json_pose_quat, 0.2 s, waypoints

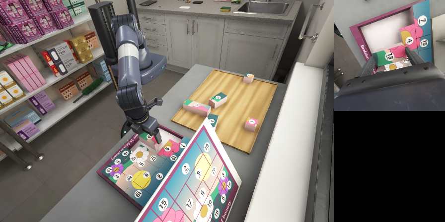R 496 -452 102, 1 14 -99, 100 -5 0, 86. Base. Camera 845 -746 653, -46 56 -69, 83 56 -10
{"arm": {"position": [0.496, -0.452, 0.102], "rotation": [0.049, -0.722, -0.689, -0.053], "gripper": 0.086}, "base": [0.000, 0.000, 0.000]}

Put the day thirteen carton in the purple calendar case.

{"arm": {"position": [0.496, -0.452, 0.101], "gripper": 0.077}}
